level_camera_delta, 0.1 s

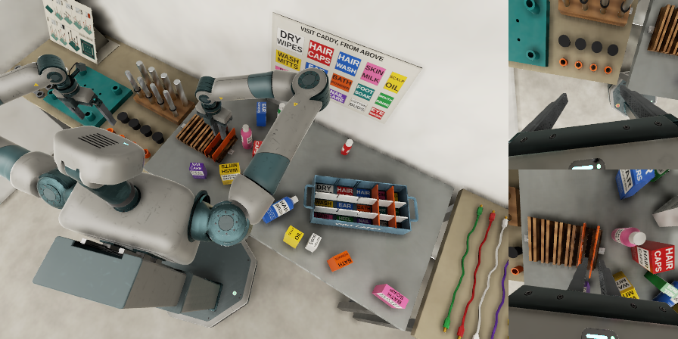R -171 956 620, 1 100 -1, 86 -1 -51, 26. L -656 887 658, 0 100 0, 97 0 -24, 128. Base. Camera 1890, -3 90 43, 100 3 0

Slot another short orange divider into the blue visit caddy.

R469523516501502501500 L500500500 B500500500
